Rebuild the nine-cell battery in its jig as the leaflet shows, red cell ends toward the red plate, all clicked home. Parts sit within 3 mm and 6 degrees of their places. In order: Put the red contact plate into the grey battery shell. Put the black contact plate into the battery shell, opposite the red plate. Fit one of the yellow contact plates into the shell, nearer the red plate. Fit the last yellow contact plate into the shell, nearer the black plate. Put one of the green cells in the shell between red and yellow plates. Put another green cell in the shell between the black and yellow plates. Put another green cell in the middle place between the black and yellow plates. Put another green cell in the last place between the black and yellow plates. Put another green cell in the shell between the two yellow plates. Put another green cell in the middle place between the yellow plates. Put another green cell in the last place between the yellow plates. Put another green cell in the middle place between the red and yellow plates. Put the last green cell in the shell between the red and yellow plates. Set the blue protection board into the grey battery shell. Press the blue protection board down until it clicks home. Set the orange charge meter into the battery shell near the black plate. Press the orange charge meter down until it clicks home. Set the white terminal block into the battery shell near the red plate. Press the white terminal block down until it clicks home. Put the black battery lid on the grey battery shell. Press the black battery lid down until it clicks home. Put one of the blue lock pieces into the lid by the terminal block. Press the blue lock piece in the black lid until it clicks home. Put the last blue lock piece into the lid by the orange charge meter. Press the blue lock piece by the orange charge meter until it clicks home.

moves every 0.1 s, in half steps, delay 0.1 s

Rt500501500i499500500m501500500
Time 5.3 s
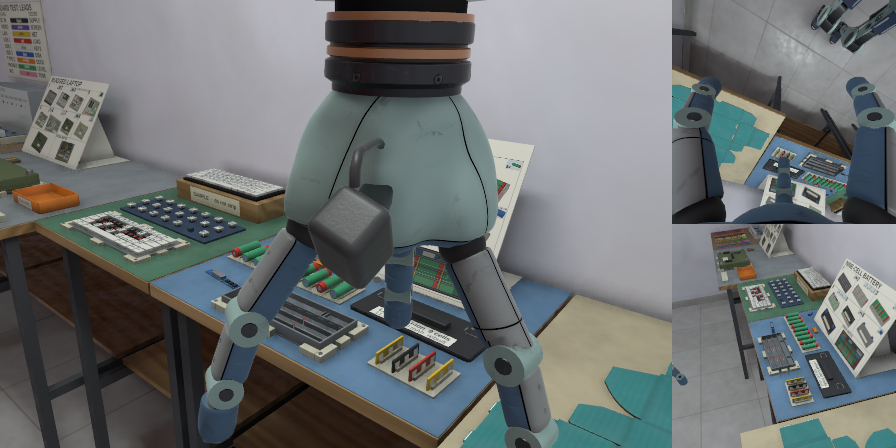C520 R507546308500600500426500568142t500418647i571541647m429541647e433441290

R489498499t500512500i490494500m510494500
R472498495
R448496491500498500500t500511499i491495499m509495499
R427496488t500507499i491495499m509495499
R431498487498498500500t500506500i490495500m510495500
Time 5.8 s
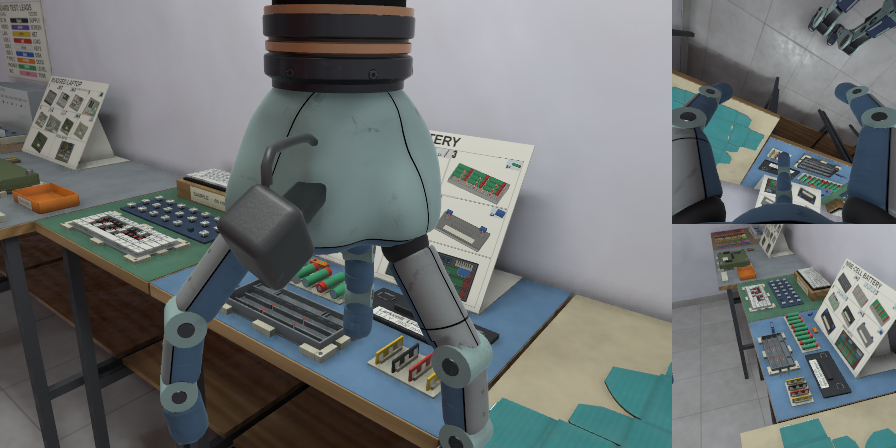C520 R499545306501600500426500567122t500431647i560534647m440534647e427439289

R450502490499498502500t500505500i490494500m510494500
R474506496t500506500i489494500m511494500
Rt500507500i490494500m510494500
R500500500t500508500i490494500m510494500
Rt500508500i490494500m510494500
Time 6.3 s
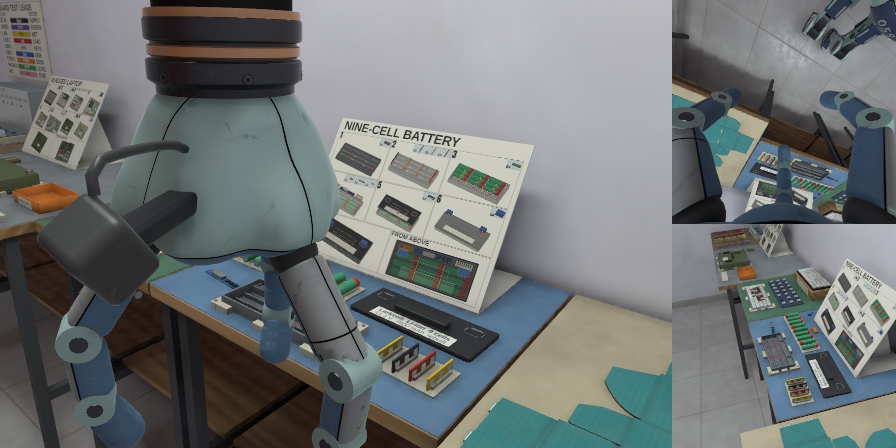C520 R489546304500600500425500566089t500442647i543525647m457525647e418437287

Rt500508500i490494500m510494500
Rt500509500i490494500m510494500
Rt500510500i490494500m510494500 B503503500
Rt500512500i490494500m510494500 B507507500
Rt500512500i489494500m511494500 B512511500
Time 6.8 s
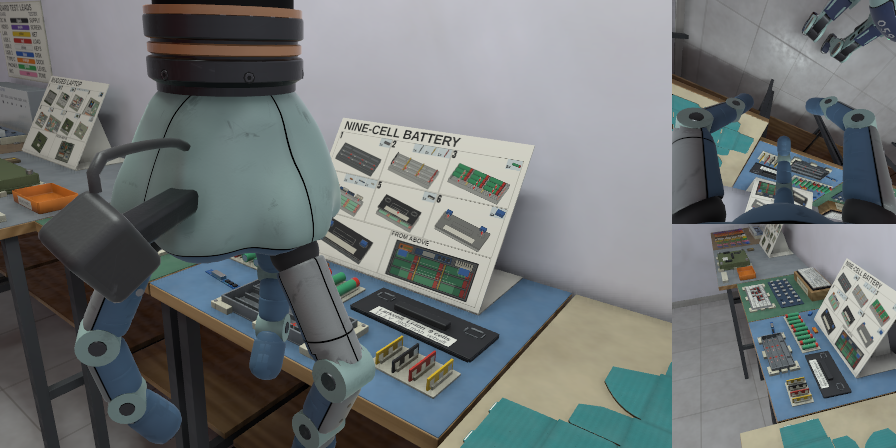C520 R489546306500600500425500566057t500457647i529517647m471517647e418437289

Rt500512500i489494500m511494500 B517515500
Rt500512500i490494500m510494500 B521518500
Rt500512500i495497500m505497500 B524522500
Rt500512500i496497500m504497500 B527525500
Rt500505500i497498499m503498499 B531528500
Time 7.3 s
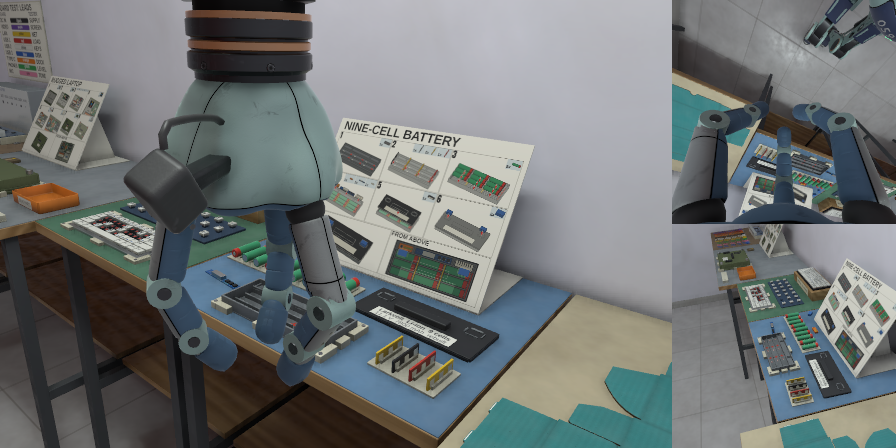C520 R490546322500600500425500566027t500475647i517510647m483510647e419437305

Rt500509496i485491493m515491493 B534531500
Rt500504500i499500500m501500500 B536533500
Rt500511495i488493493m512493493 B538535500
Rt500497502i506504503m494504503 B539536500
Rt500499502 B540537500
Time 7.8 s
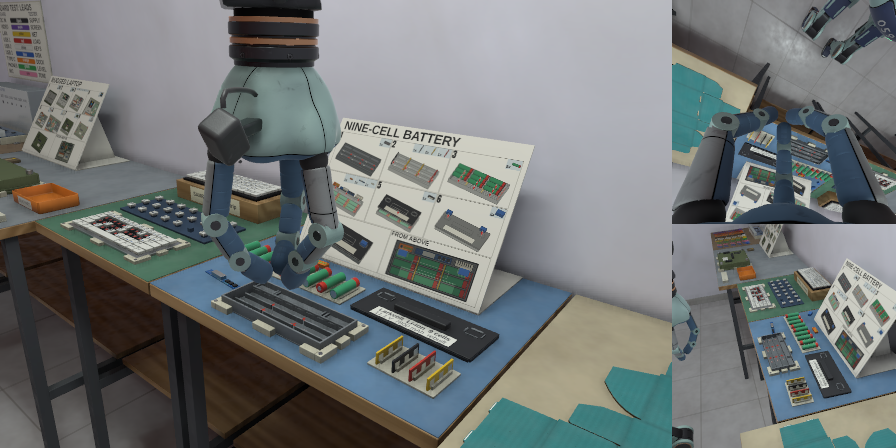C520 R490546350500600500425500566005t500486644i507504643m493504643e419437332

B542538500
B542538500
B541537500
B540536500
Rm499500500 B539536500
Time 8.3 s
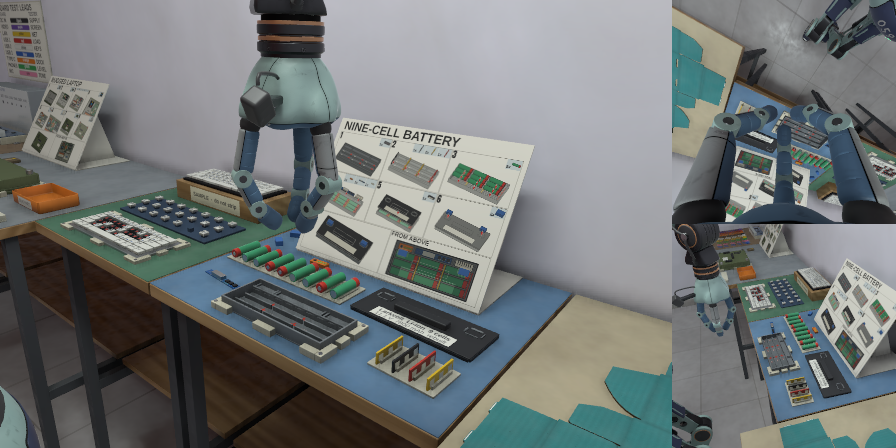C520 R490546380500600500425500566018t500482647i515509646m485509646e419437363

B536534500
B535532500
B531529501
B528525501
B525522500
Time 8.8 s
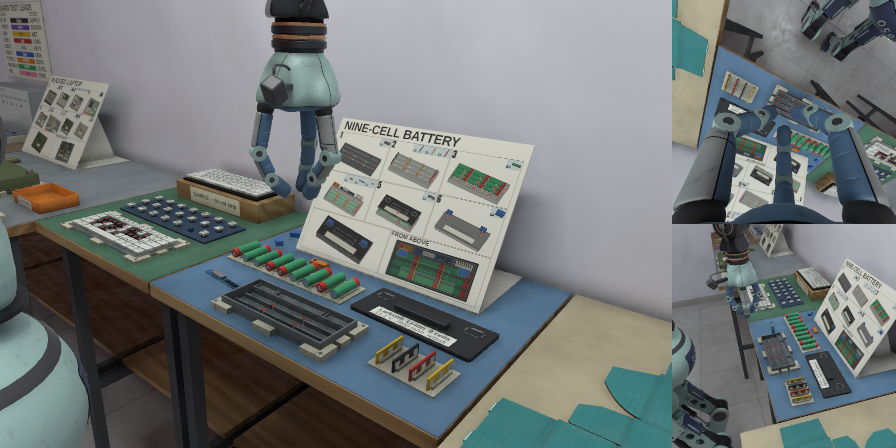C520 R490546404500600500425500566019t500482647i515509646m485509646e419437383

B521519499
B516515500
B513512500
B508508500
hold
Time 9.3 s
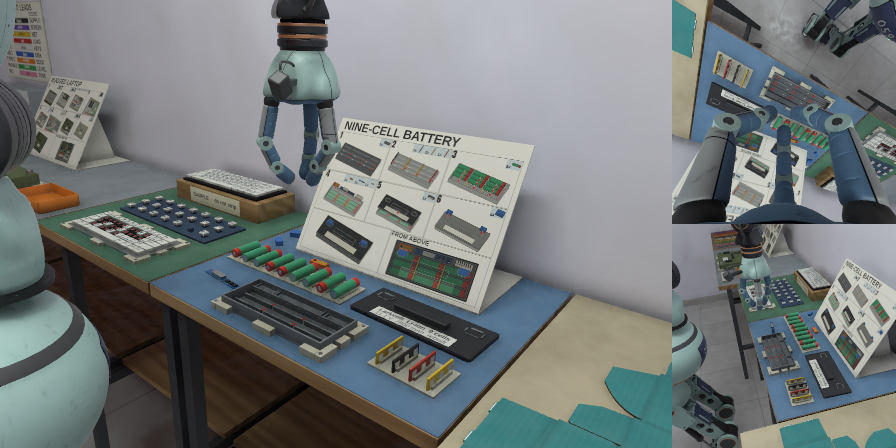C520 R490546417500600500425500566019t500482647i515509646m485509646e419437399

hold
hold
hold
hold
hold
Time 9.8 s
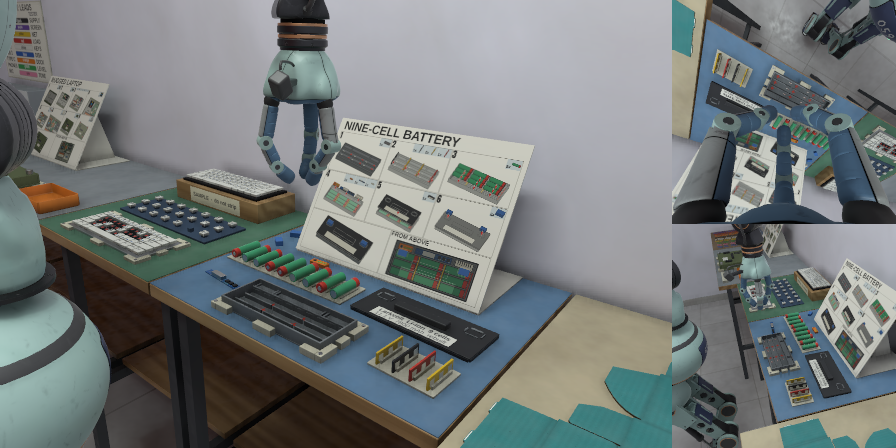C520 R490546417500600500425500566019t500482647i515509646m485509646e419437399

hold
R509512496
R523528494
R543554489
R560576483500502500500
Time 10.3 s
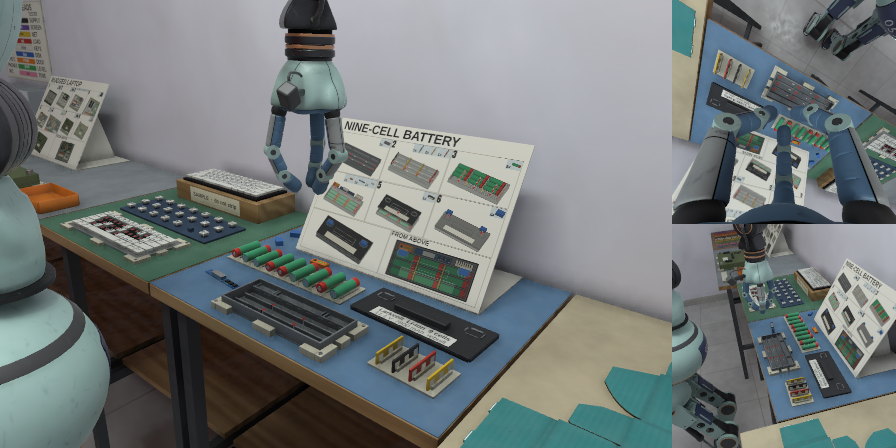C520 R495552415499600500425500566019t500482647i515509646m485509646e427439401

R569588478
R575594477
R576598476500502498500
R576598476
R576600476
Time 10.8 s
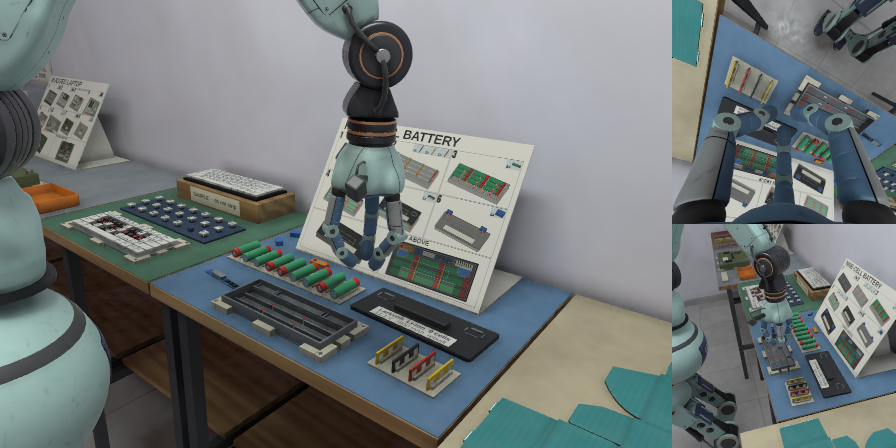C520 R515577410499600500426499568019t500482647i515509646m485509646e456452404

R575598477501502498500
R563586480
R551574483
R534552489
R519532495
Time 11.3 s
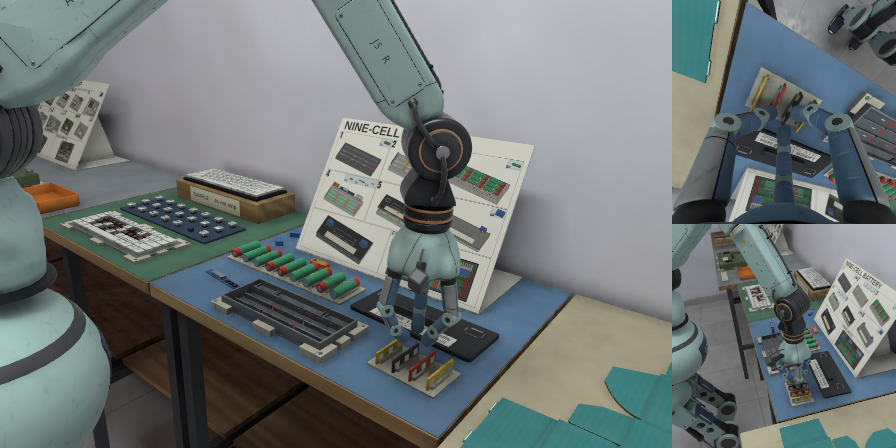C520 R531599405499600500427499568019t500482647i515509646m485509646e476470402

R508514498
R502504500
hold
hold
R499506502
R499514502
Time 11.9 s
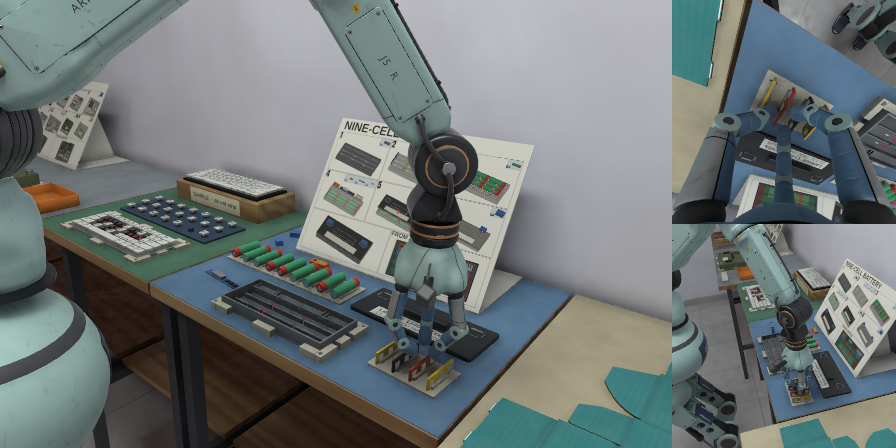C520 R532601404500600500427500568019t500482647i515509646m485509646e477472402

R499518502500498500500
R501518504
R500518502
R500516500
R500512500
